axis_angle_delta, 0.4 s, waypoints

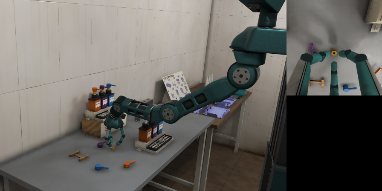R 655 -159 41, 0 0 -100, -73 68 0, 30, tips 0 -23 152, 20 12 152, -20 12 152. Base. Camera 155 1141 702, 25 -93 -28, -96 -28 6

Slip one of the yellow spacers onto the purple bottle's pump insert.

position: 0.0 -0.2 -2.5; gripper: 3.0; thumb: 0.0 0.0 0.0; index: 0.0 0.0 0.0; middle: 0.0 0.0 0.0
base: 0.0 0.0 0.0
